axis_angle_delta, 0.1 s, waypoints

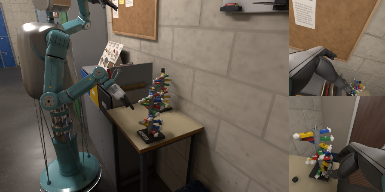R 313 -509 182, 58 -11 -81, -18 -98 1, 27, tips 15 18 124, 15 76 126, 7 43 74. L 433 51 666, 31 -78 -55, -92 -39 4, 96, tips 15 12 123, 21 -106 124, 4 -106 125. Base. Camera -50 -1303 595, 45 81 -38, 87 -49 0

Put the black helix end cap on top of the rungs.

right position: 2.4 2.2 -3.1; rotation: 0.01 -0.01 -1.00 13.6; gripper: 2.8; thumb: 0.0 0.0 0.0; index: 0.0 0.0 0.0; middle: 0.0 0.0 0.0
left position: -0.1 -0.1 0.1; rotation: 0.24 -0.19 -0.95 0.7
base: 0.0 0.0 0.0
